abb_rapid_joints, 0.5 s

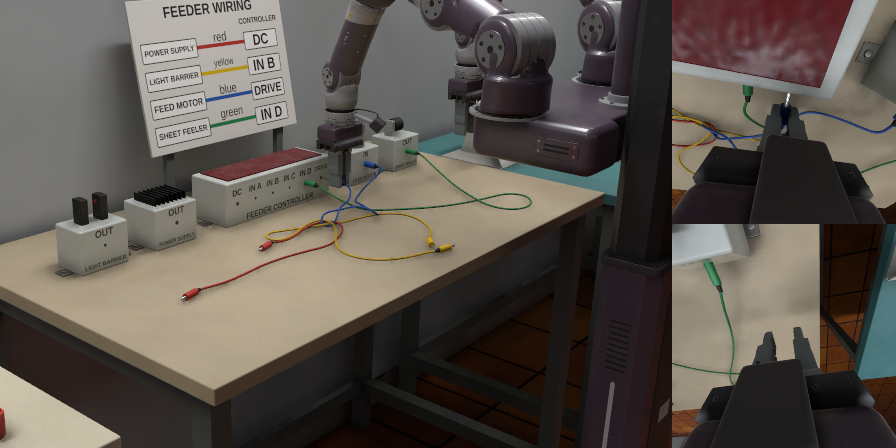R joints 19 38 29 86 1 28 -20, 455 -323 103, 0 1 -100, 1 -100 -1, 28. L joints -14 69 -8 91 0 28 13, 510 78 50, -1 0 -100, 0 -100 0, 13. Torso joints 819. Base. Camera -676 1542 613, 60 -73 -33, -77 -64 2
T_ROB_R: MoveAbsJ [19.0,37.6,28.5,85.8,0.8,27.9,-20.2], vmax, fine, tool0;
T_ROB_R: g_MoveTo 27.6;
T_ROB_L: MoveAbsJ [-13.8,68.7,-7.9,90.9,0.2,28.4,13.4], vmax, fine, tool0;
T_ROB_L: g_MoveTo 12.6;
Set_torso [819.1];
Set_base [0.0,0.0,0.0];

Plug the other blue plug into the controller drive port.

T_ROB_R: MoveAbsJ [19.0,37.7,28.5,85.8,0.8,27.9,-20.1], vmax, fine, tool0;
T_ROB_L: MoveAbsJ [-13.3,71.5,-9.0,85.6,0.2,32.0,12.9], vmax, fine, tool0;
T_ROB_L: g_MoveTo 0.0;
